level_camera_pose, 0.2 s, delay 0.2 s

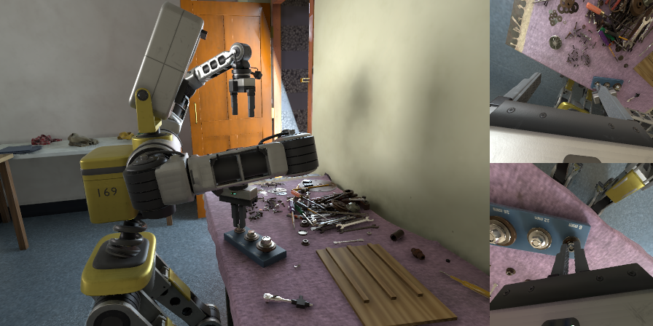R -32 418 861, 0 100 0, -87 0 49, 12. L -11 99 1111, 0 100 0, 50 0 -87, 110. Base. Camera 472, -1 25 97, 100 4 0
R492605465500600500413500549012 L497525528500600500550500413110 B500500500

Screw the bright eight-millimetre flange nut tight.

R492604465500600500481500598000
